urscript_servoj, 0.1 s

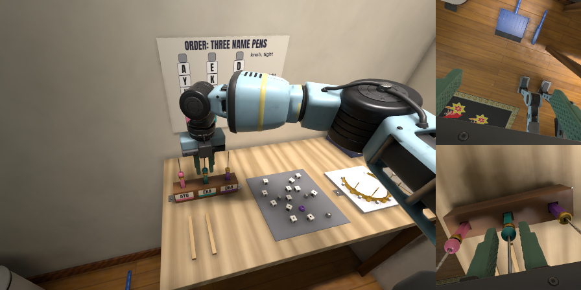R joints 133 21 -100 79 101 -87 62, 587 -105 107, 0 -1 -100, -8 -100 1, 27. L joints -1 125 42 98 119 -89 30, 489 381 246, 0 0 -100, 0 -100 0, 110. Torso joints 326. Base. Head -18 36. Camera 223 -27 462, 77 -25 -59, -31 -95 0
servoj([2.3177, 0.3642, -1.7433, 1.3755, 1.7542, -1.5117, 1.0740]) # right
rq_move(193) # right
servoj([-0.0093, 2.1845, 0.7405, 1.7129, 2.0786, -1.5611, 0.5247]) # left
rq_move(0) # left
set_torso([0.326])
set_base([0.000, 0.000, 0.0000])
set_head([-0.3147, 0.6295])

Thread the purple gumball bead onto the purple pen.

rq_move(182) # right
